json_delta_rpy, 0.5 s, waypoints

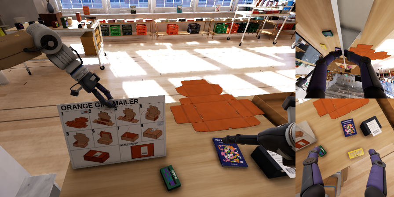R 394 -153 313, 50 0 -87, 0 -100 0, 126, tips 0 -74 146, 0 74 147. L 466 323 268, 16 -58 -80, 86 48 -17, 0, tips 0 2 144, 0 -12 145. Base. Head 21 37. Camera 98 33 632, 74 28 -61, 36 -93 0

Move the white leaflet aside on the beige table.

{"right": {"position": {"x": 0.3, "y": -0.2, "z": 0.1}, "thumb": {"thumb_x": 0.0, "thumb_y": 0.1, "thumb_z": 0.0}, "index": {"index_x": 0.0, "index_y": -0.1, "index_z": 0.0}}, "left": {"position": {"x": -32.0, "y": -17.2, "z": 33.4}, "rotation": {"roll": -0.2, "pitch": 0.0, "yaw": -0.1}, "thumb": {"thumb_x": 0.0, "thumb_y": -17.9, "thumb_z": -10.9}, "index": {"index_x": 0.0, "index_y": 27.8, "index_z": -15.1}}, "base": {"forward": 0.2, "left": 0.1, "turn_left": 0.0}}
